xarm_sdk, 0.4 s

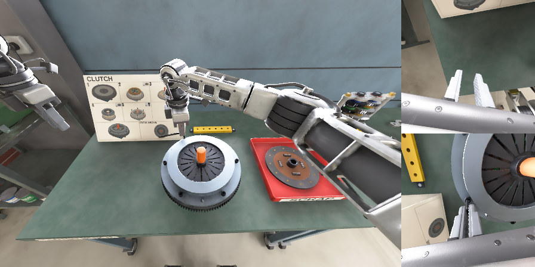R 477 70 148, 0 1 -100, -98 -21 0, 5. L 419 419 233, -1 0 -100, -34 -94 1, 24. Base. Head 0 45. Camera 121 0 494, 71 0 -71, 0 -100 0
right.set_servo_cartesian([477.3, 69.9, 148.1, -179.8, 0.6, -77.9])
right.set_gripper_position(40)
left.set_servo_cartesian([419.2, 419.2, 232.5, 179.7, 0.2, -20.1])
left.set_gripper_position(183)
base.move(0.0, 0.0, 0.0)
head.move(0.1, 45.0)

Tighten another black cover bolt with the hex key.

right.set_servo_cartesian([477.0, 69.6, 144.6, -179.8, 0.4, -76.0])
right.set_gripper_position(0)
left.set_servo_cartesian([419.3, 419.2, 232.5, 179.7, 0.2, -20.1])
base.move(-0.2, 0.2, 0.0)
